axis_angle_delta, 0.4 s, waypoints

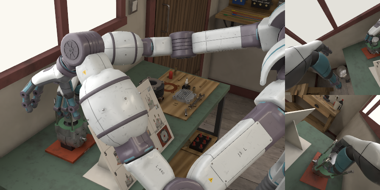R 834 72 190, 1 -1 -100, 19 98 -1, 49, tips 21 23 153, 30 91 154, 6 93 154. L 691 419 440, 0 0 -100, -100 0 0, 119, tips 21 14 152, 30 -130 154, 6 -130 154. Base. Camera 178 1207 1038, 25 -82 -51, -95 -31 3

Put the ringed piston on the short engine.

right position: 0.0 0.0 0.0; gripper: 5.2; thumb: -0.1 -0.2 0.0; index: 0.0 0.2 0.0; middle: 0.0 0.2 0.0
left position: 0.0 0.0 0.0
base: 0.0 0.0 0.0
